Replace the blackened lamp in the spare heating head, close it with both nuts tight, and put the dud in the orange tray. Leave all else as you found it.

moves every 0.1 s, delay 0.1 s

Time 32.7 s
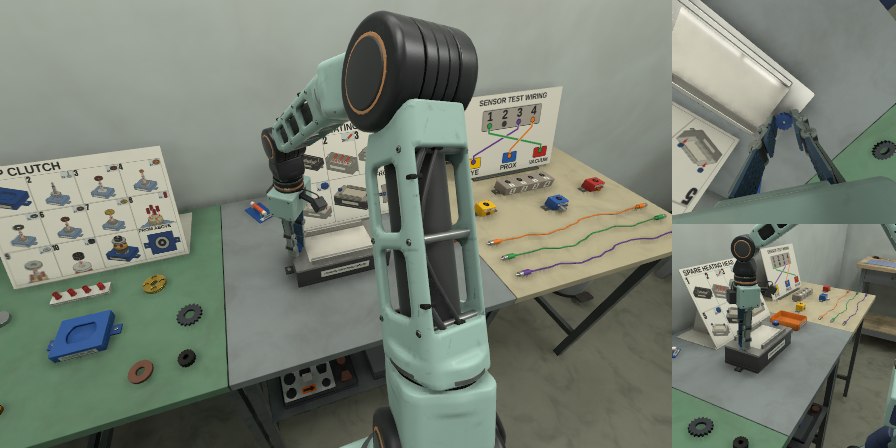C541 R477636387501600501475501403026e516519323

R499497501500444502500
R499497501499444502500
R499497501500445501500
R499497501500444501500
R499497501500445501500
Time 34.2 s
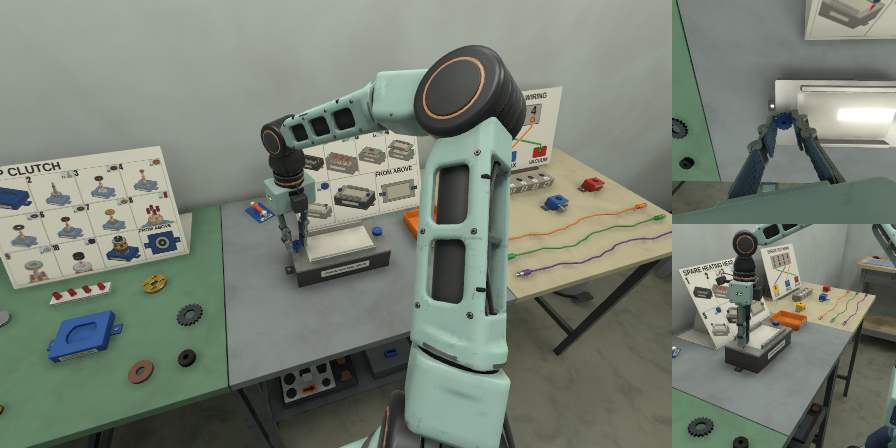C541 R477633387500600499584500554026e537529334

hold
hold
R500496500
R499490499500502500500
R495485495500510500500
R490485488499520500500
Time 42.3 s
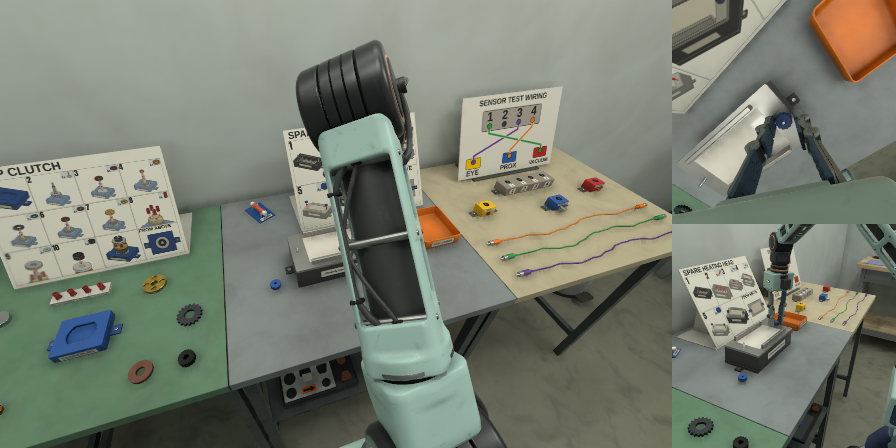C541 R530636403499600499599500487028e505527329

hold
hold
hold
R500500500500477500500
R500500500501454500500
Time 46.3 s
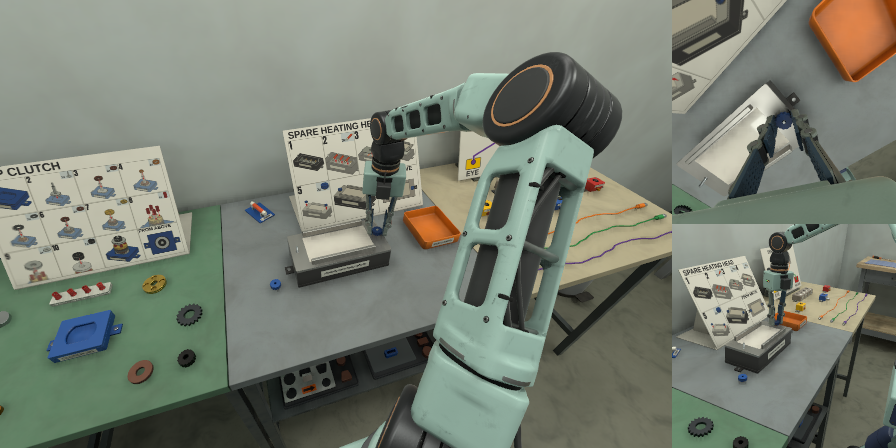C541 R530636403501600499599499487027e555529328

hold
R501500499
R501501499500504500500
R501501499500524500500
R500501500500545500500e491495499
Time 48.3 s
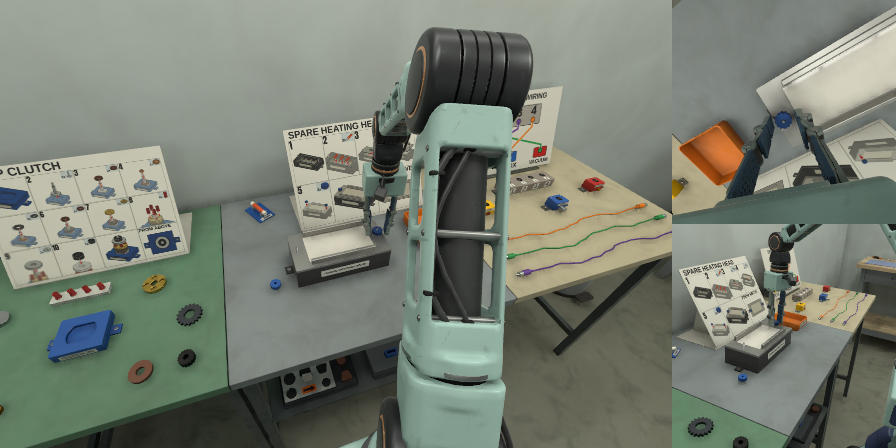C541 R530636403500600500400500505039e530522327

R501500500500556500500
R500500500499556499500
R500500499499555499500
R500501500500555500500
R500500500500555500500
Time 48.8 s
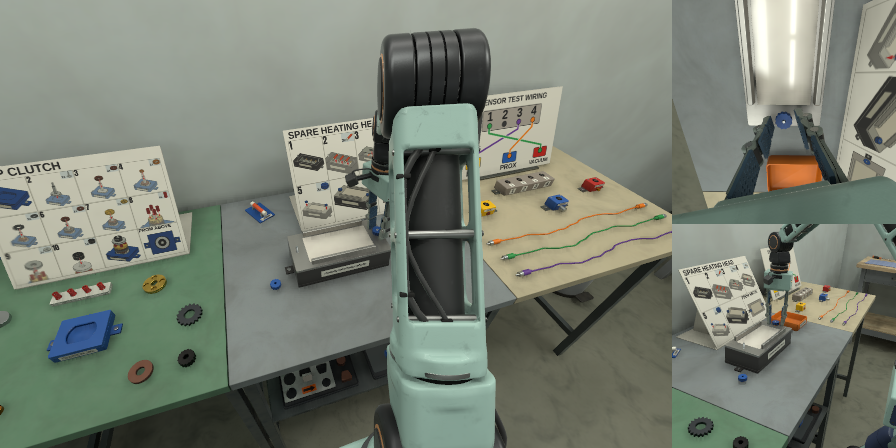C541 R530636403501600500455501589039e522522327

R500500500500556499500
R500500500500556499500
R500501500500556500500
R500500500500555500500
R500500500499556499500
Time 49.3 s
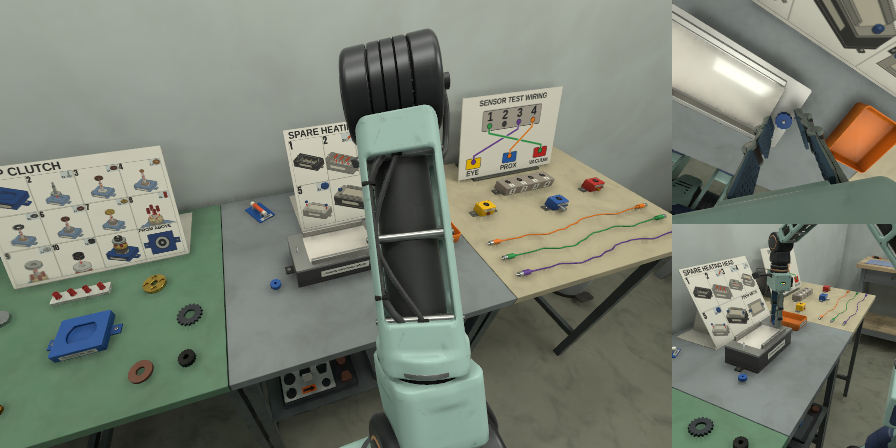C541 R530636403500600500555500584039e514524328

R500500500499555499500e488504502
R500501500500556500500
R501500500500552500500
R500500500500533500500
hold
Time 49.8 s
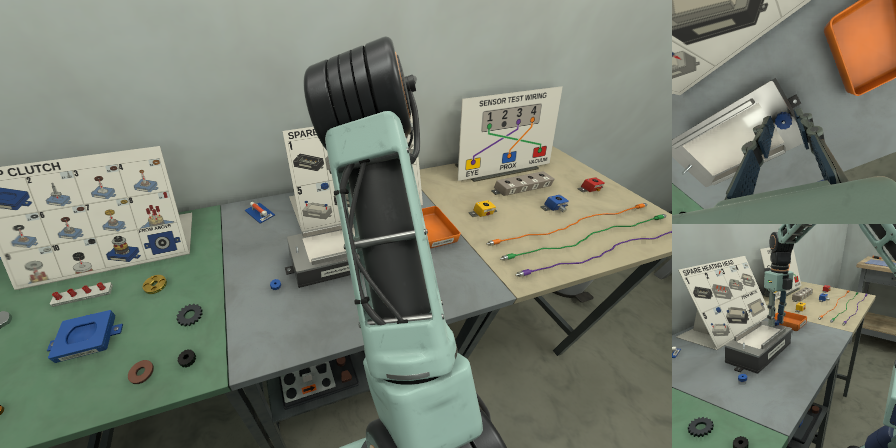C541 R530636403499600499600501496039e506526329

hold
hold
R500500500500500499479
R500500500
R499500500500500500500
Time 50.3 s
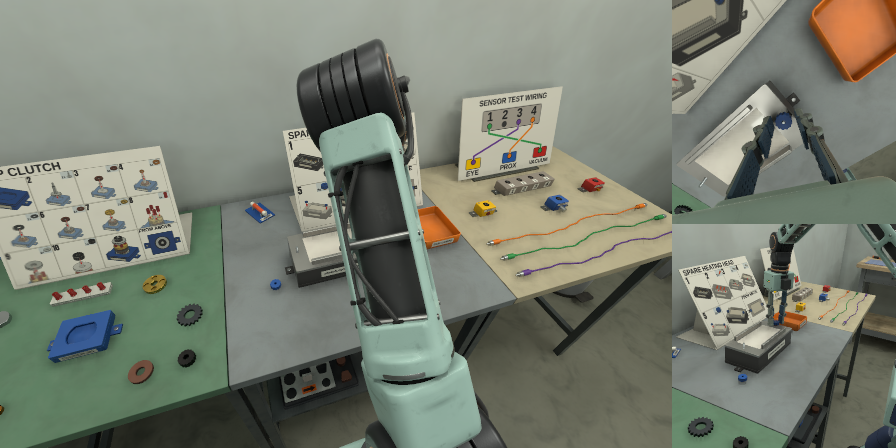C541 R530636403500600500599500486036e505526329

hold
hold
hold
R500500500500496500500
R500500500500477500500
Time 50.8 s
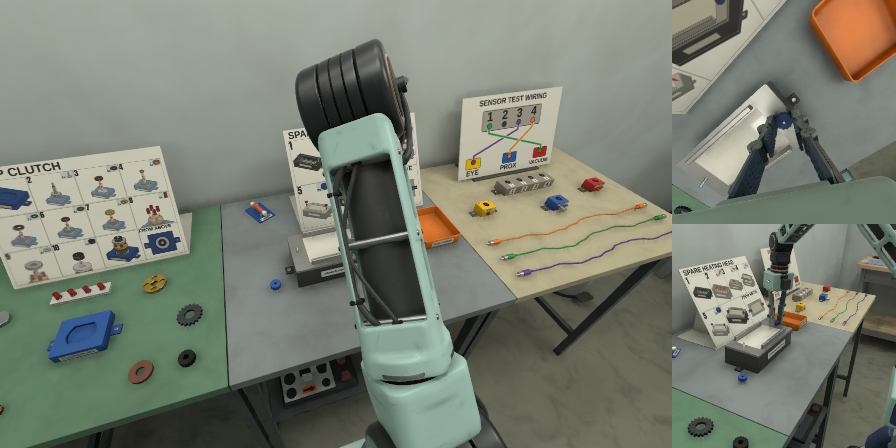C541 R530636403500600500599500486027e505526329

R500500500500456500500
R501500500500446500500
R501500500500444501500
R501500500500443501500
R501500500500444501500
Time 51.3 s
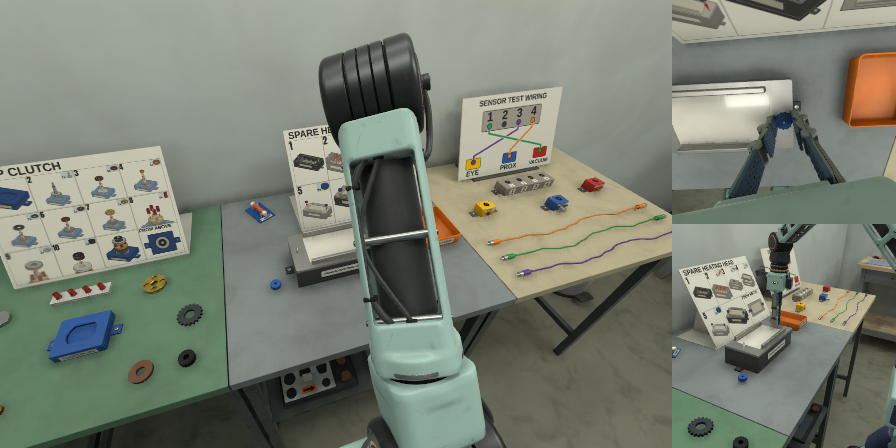C541 R530636403500600499582500558027e511524328

R501500500500444501500
R501500500500444501500
R501499500500444501500
R501499500500445501500
R501499500500445500500
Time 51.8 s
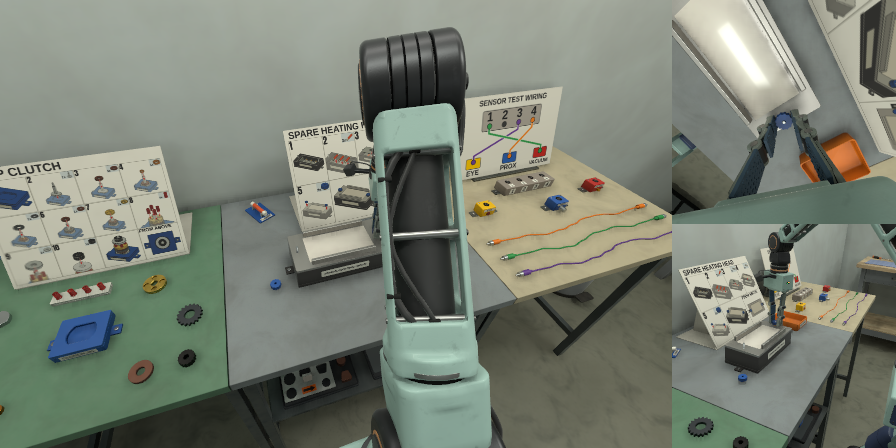C541 R530636403501600500501500600027e519522327

R501499501500445500500
R501499501500444501500
R501499501500444501500
R501499501501445501500
R501499501501444501500
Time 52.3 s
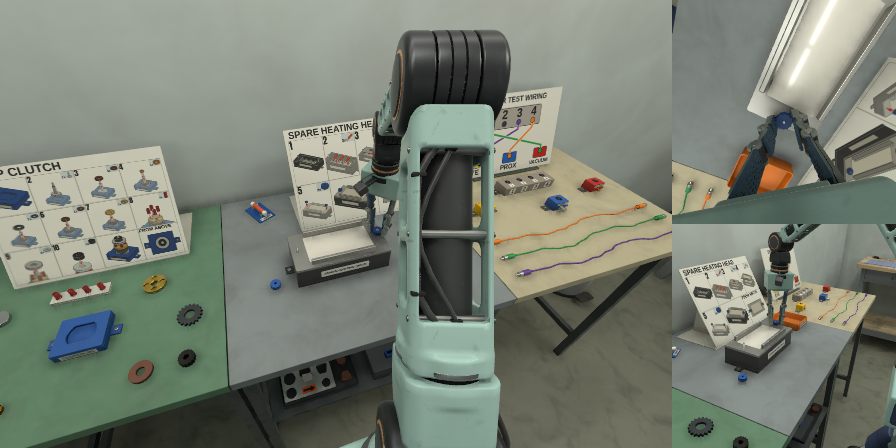C541 R530636402501600500409501541027e527522327

R501499501501444501500
R501499501501445501500
R500498501501444501500
R500498501500444501500
R500498501500444501500e521504500
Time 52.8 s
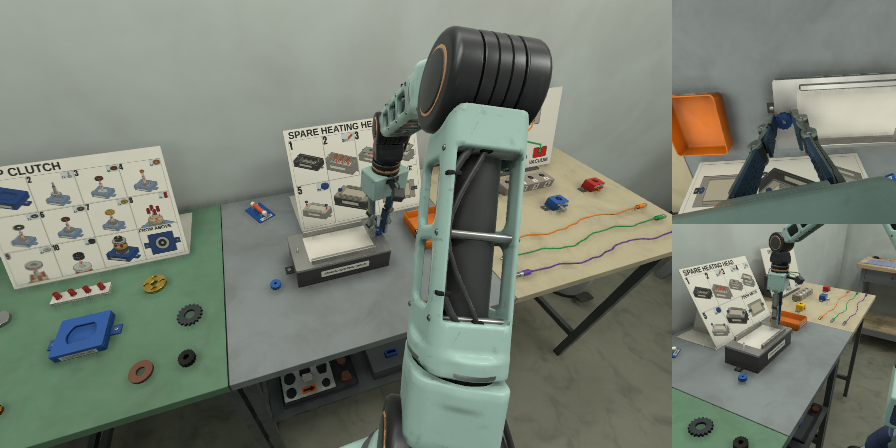C541 R530636402500600501419501442027e535522327

R500498501501444501500
R500498501501444501500
R500498501500445501500
R500498501500445501500
R500497501500445501500
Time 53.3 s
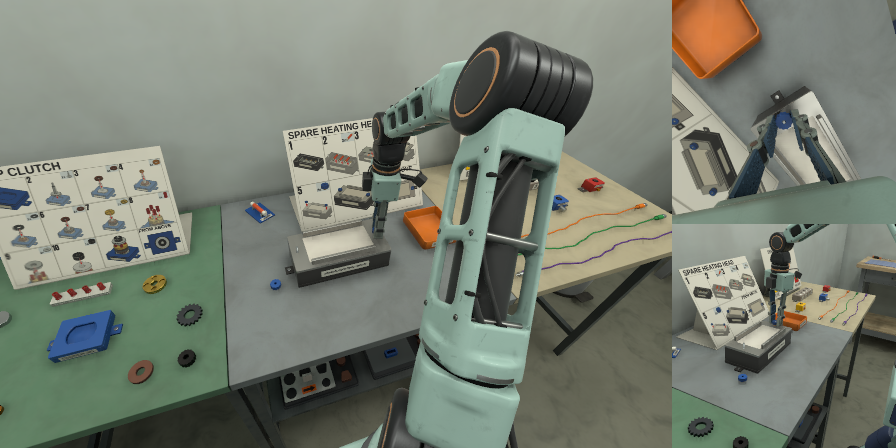C541 R530636403500600500510500400027e545524327

R500497500501444501500
R500497500501445501500
R500497500501444501500
R500497500501447501500
R500497500501467501500
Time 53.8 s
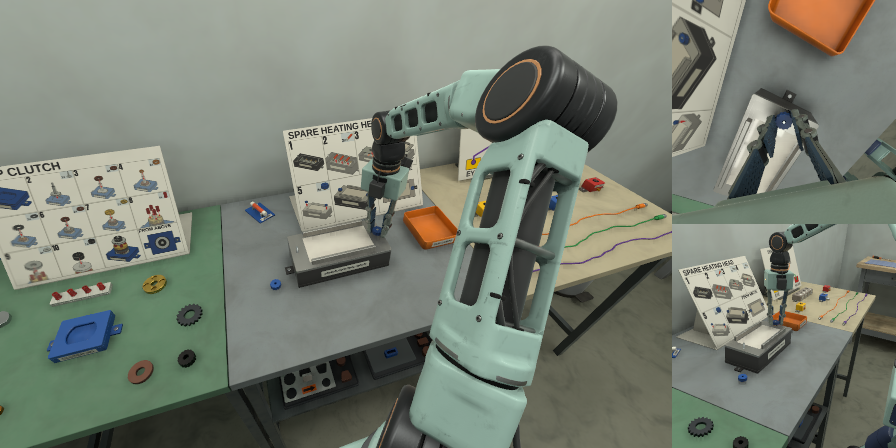C541 R530636402500600499591499458027e553528327

R501497500501489501500
hold
hold
R501497500500500501514
R501497500500500501512
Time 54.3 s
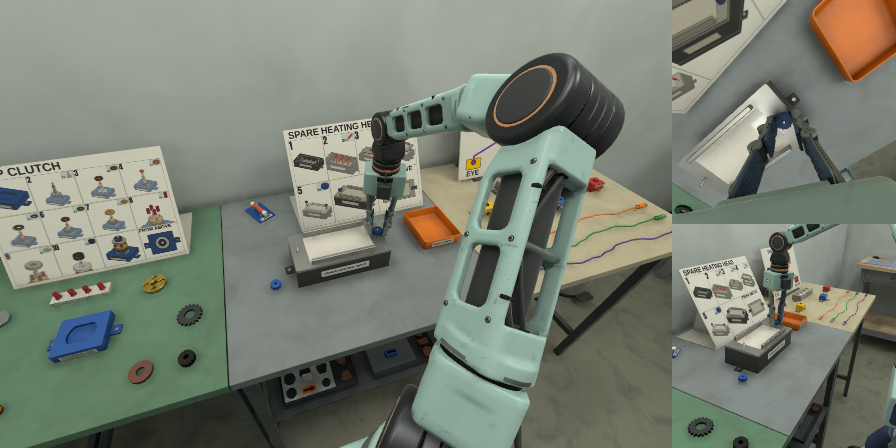C541 R530636402500600499599500487027e556530327

hold
hold
R499501500500504500500
R499501500500524500500
R500501499499544500500
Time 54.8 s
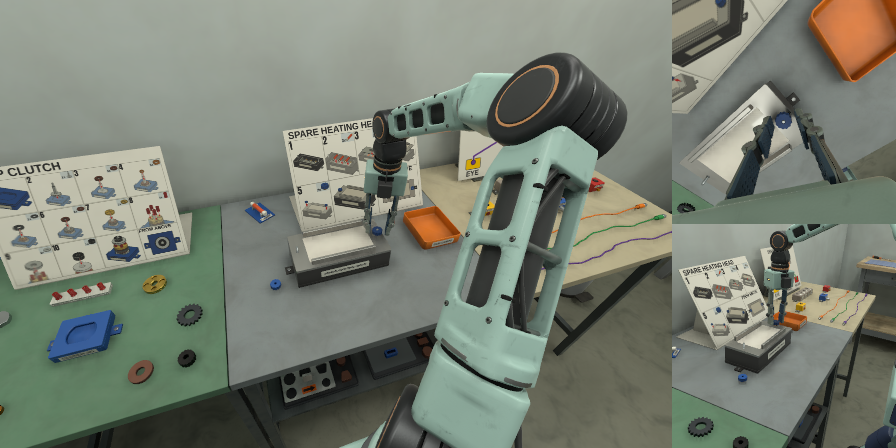C541 R531635403499600500599500484039e556529327

R499500499499554500500
R500500500500556499500
R500500500499556499500
R500500500499555500500
R500500500499556500500e487495499
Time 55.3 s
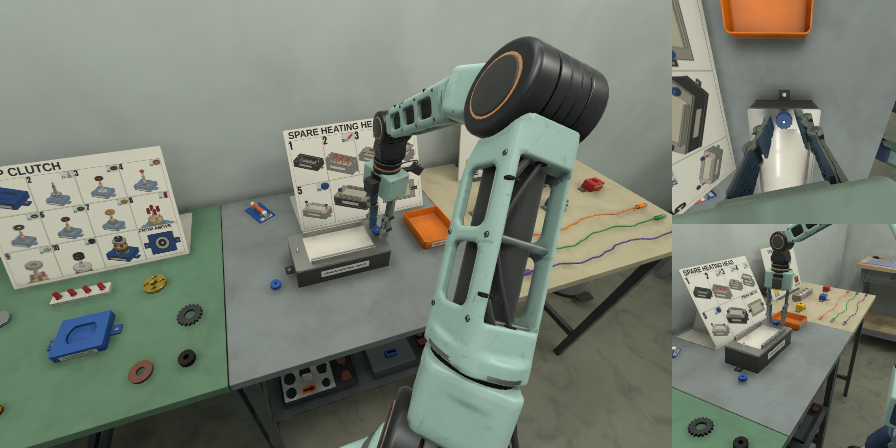C541 R531635403499600500554500416039e547525327

R500500500500555499500
R500500500500556499500
R499500500499555500500
R500500500499556500500
R500501500499555499500
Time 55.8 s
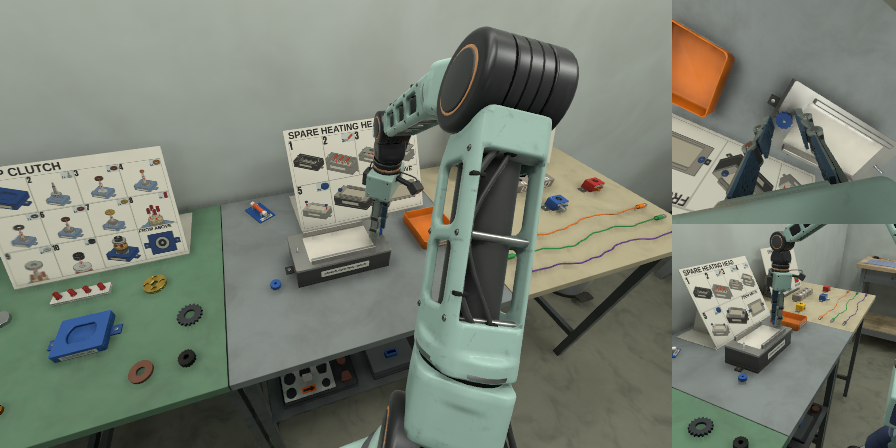C541 R530635403499600501445500416039e539523327

R500500500500556499500
R500500500500556499500
R500500500500556500500
R500500500499556500500
R500500500499556500500
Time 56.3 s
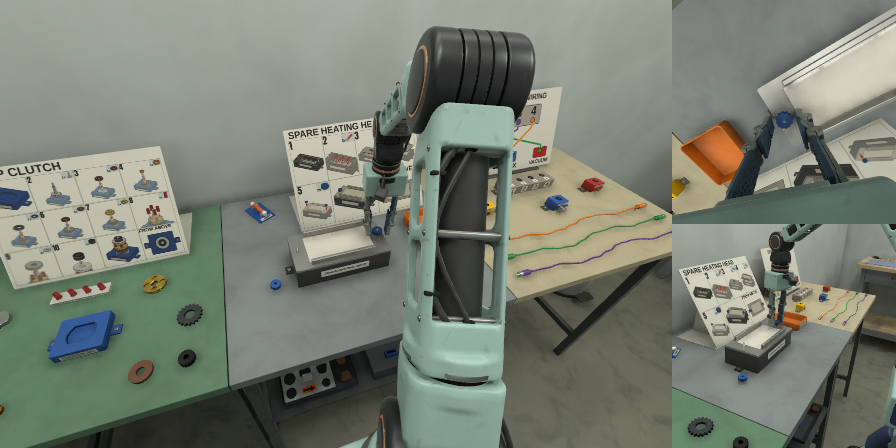C541 R530635403500600501400500506039e530522327

R500500500500556499500e488501501
R500500500500555499500
R500500500500556500500
R500501500500556500500
R500501500500556499500
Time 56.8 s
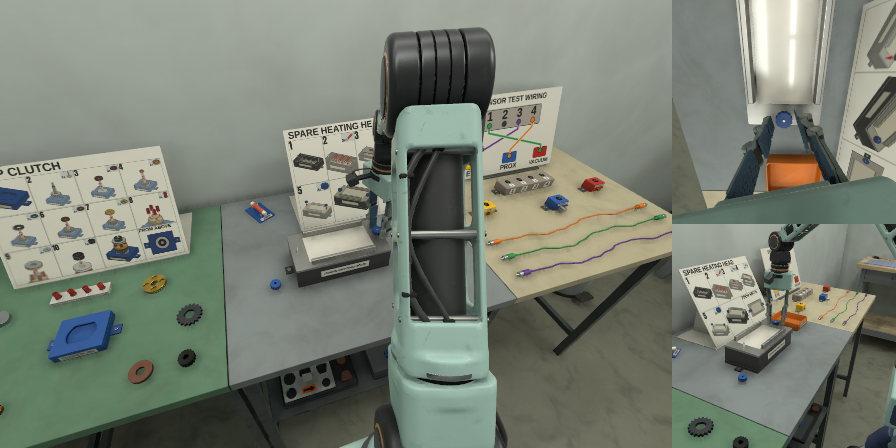C541 R530635403500600500454500589039e523522327

R500500500499556499500
R499500500500556500500
R500500500500556500500
R500500500500556500500
R500500500500555499500
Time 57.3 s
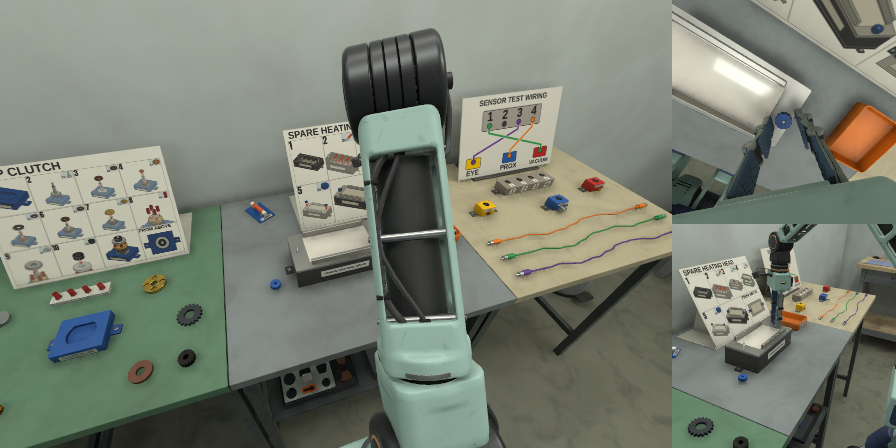C541 R530635403500600499555500583039e514523328

R500501500500556499500
R500500500500557500500
R500500500500552500500
R500500500499532500500
hold
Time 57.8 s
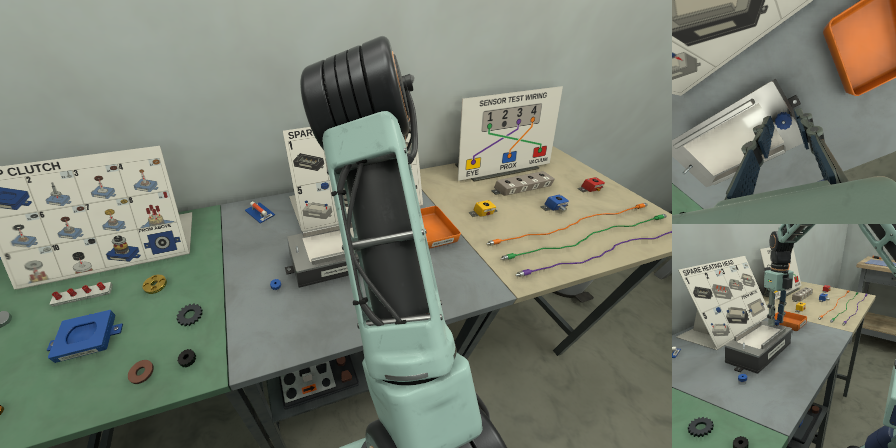C541 R530635403499600500600501496039e506526329

hold
hold
hold
hold
R500500500500500500479
hold
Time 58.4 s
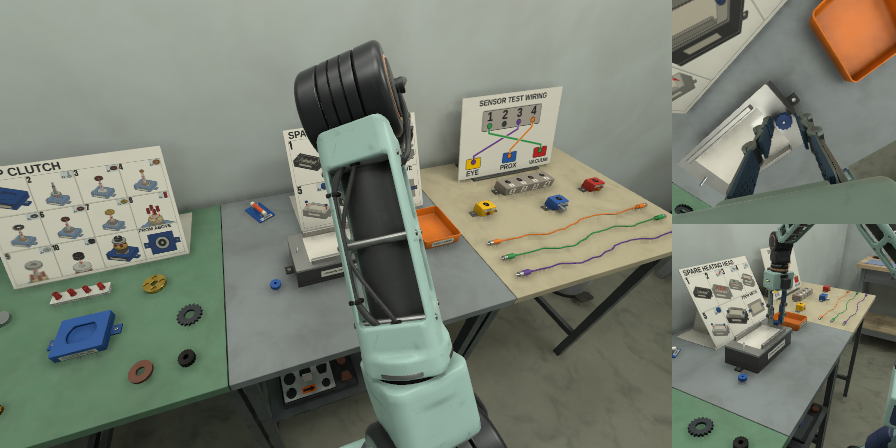C541 R530635403499600499599501487039e505527329

hold
hold
hold
hold
hold
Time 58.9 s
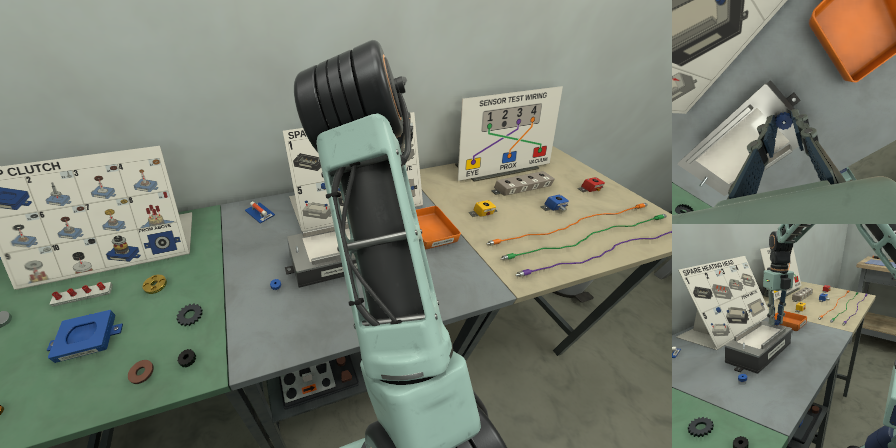C541 R530635403499600499599501486027e505527329

hold
R500500500500488500500
R500500500500465500500
R500500499501449500500
R501500499501445500500
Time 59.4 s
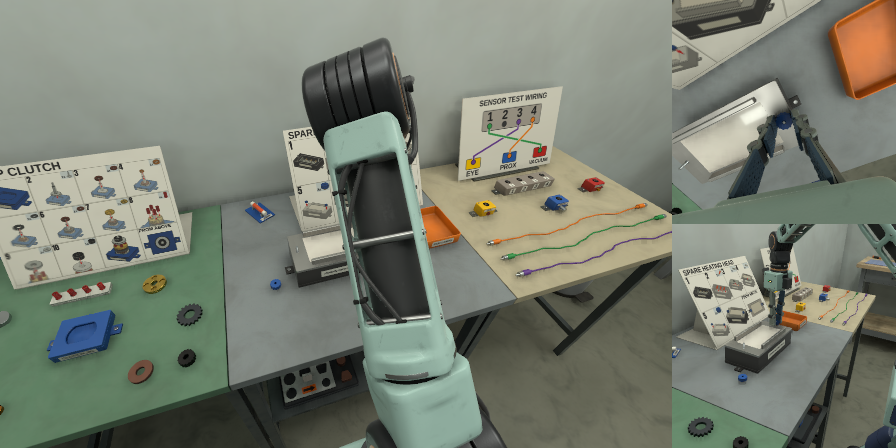C541 R530635403500600499598500520027e507526329

R501500500500444500500
R501500500500444500500
R501500500500444501500
R501500500500444501500
R501499500500444500500
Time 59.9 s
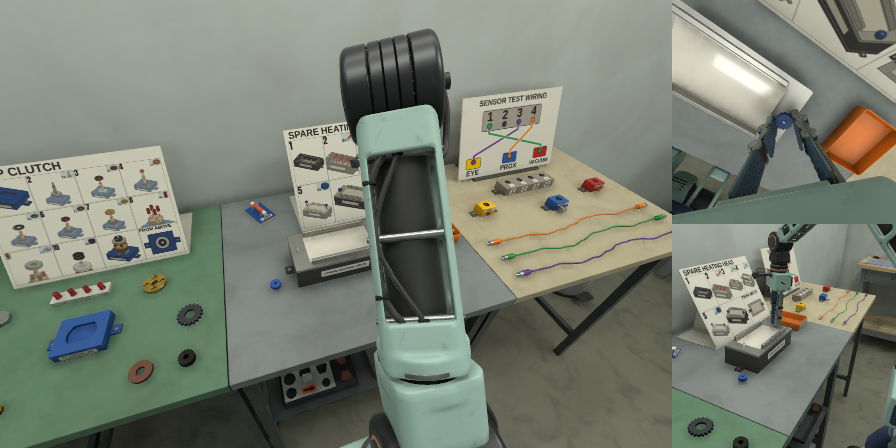C541 R530635403501600500532500595027e514523328

R501499500500444500500e519497499
R501499500500445501500
R502499501500444501500
R501499501500445501500
R501499501500444500500
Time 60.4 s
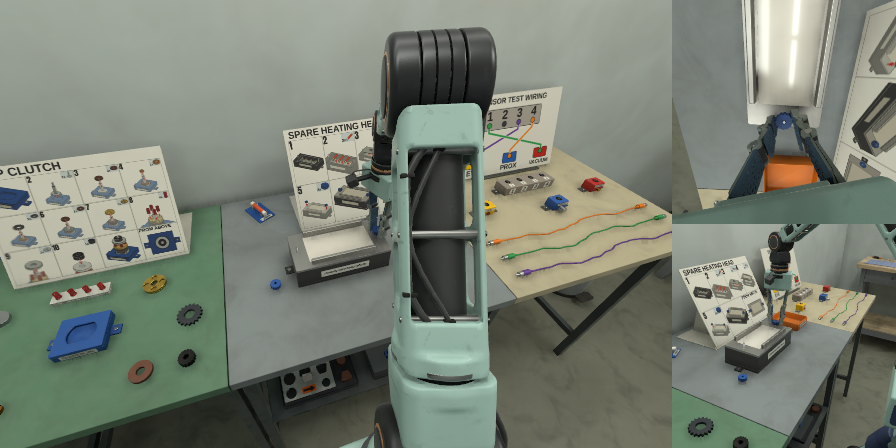C541 R530635402501600500434500575027e524522327

R501499501501444500500
R501499501501445501500
R501499501500445501500
R501499501500444501500
R500498501501444501500
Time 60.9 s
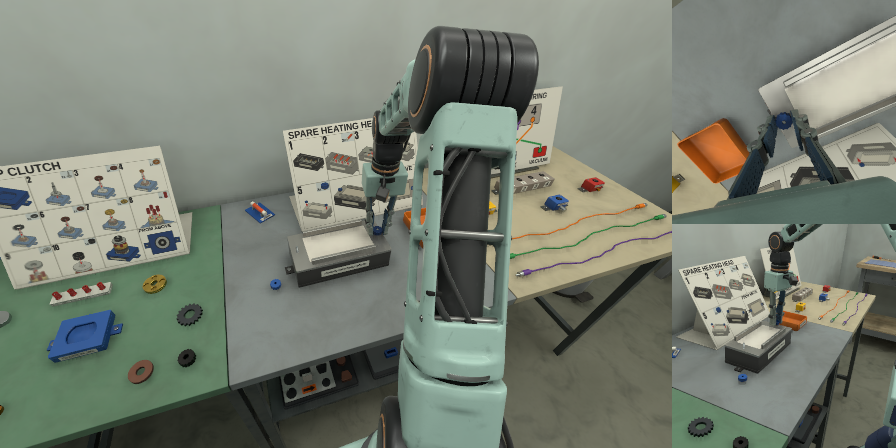C541 R530635402501600500402501480027e531522327

R500498501501444501500
R500498501501444501500
R500498501500445501500
R500498501500445501500
R500498501500444501500
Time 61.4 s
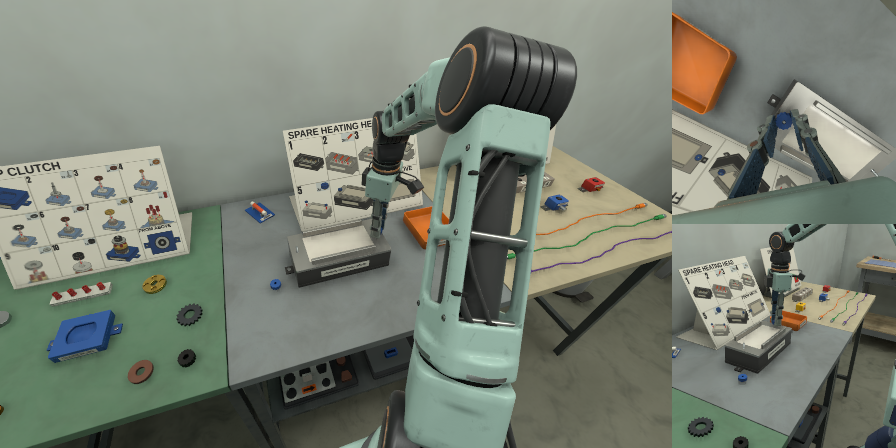C541 R530635402501600500458501409027e539523326

R500498501500444501500
R500497501500445501500
R500497500500445501500e521507500
R500497500500444501500
R500497500500444501500
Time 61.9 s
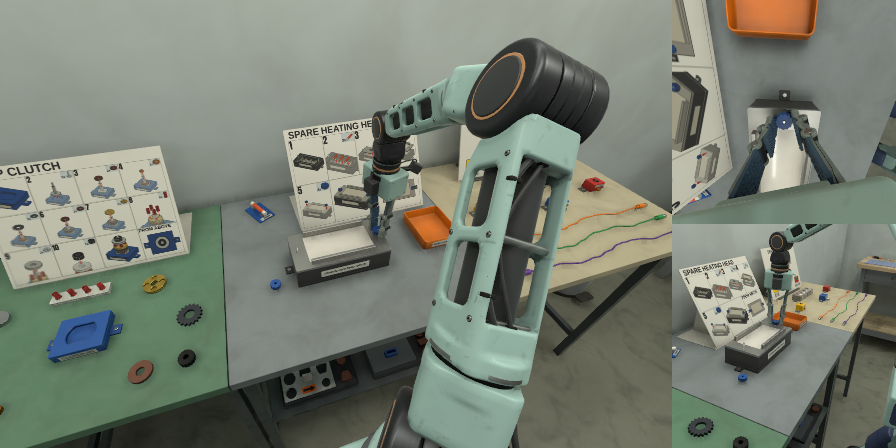C541 R531635402500600500566500425027e549526327

R500497500501444501500
R500497500501456501500
R500497500500478501500
hold
hold
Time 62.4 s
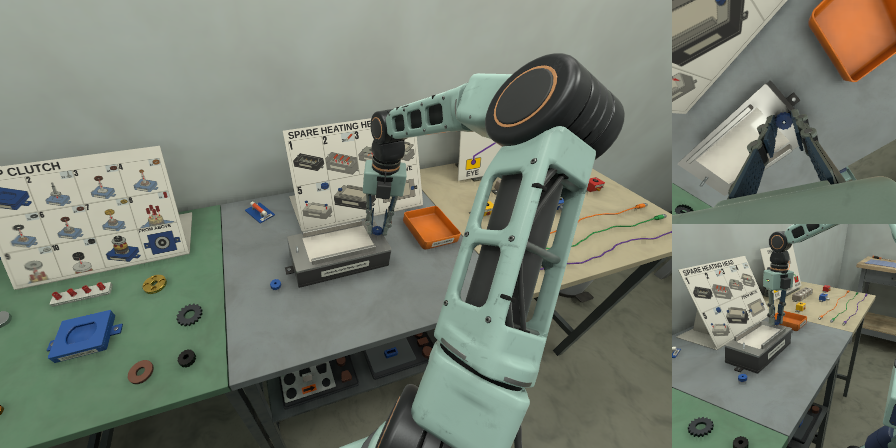C541 R530635403500600499599500487026e556530327

R501497500501500501515
R501497500500500501512
hold
R499501499
R499501499500504500500
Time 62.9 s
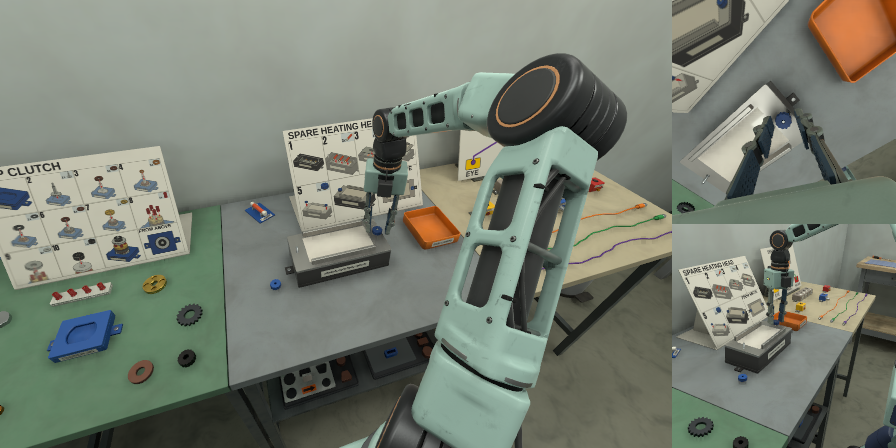C541 R531635403500600499599500487039e556530327

R499501499500523500500
R500501500500544500500
R500501500499555499500
R500500500499556499500
R500500500500555500500
